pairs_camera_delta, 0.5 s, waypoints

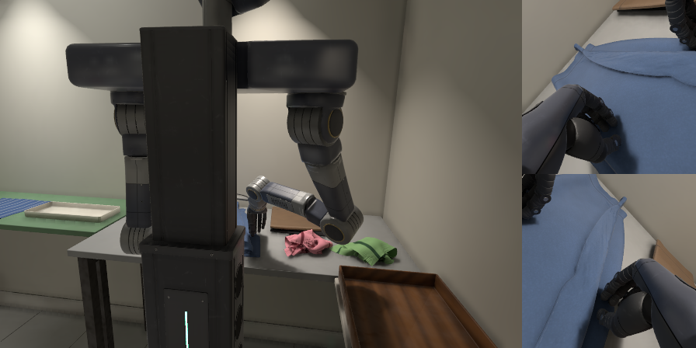R -34 224 1128, -2 97 23, -7 -23 97, 12, tips 15 34 124, 21 61 126, 4 60 126, -13 61 121, -27 63 109. L -219 210 1159, -1 97 22, -40 20 -90, 12, tips 15 -34 124, 21 -60 125, 4 -60 125, -12 -61 121, -28 -63 109. Base. Camera 1259, 2 -98 -21

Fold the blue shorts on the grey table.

R: position x=+0 y=+11 z=+3 grip=+1 thumb thumb_x=+0 thumb_y=-1 thumb_z=+0 index index_x=+0 index_y=+0 index_z=+0 middle middle_x=+0 middle_y=+0 middle_z=+0 ring ring_x=+0 ring_y=+0 ring_z=+0 little little_x=+0 little_y=+0 little_z=+0 | L: position x=+0 y=+12 z=+3 grip=+1 thumb thumb_x=+0 thumb_y=+0 thumb_z=+0 index index_x=+0 index_y=+0 index_z=+0 middle middle_x=+0 middle_y=+0 middle_z=+0 ring ring_x=+0 ring_y=+0 ring_z=+0 little little_x=+0 little_y=+0 little_z=+0 | base forward=+0 left=+0 turn_left=+0.0
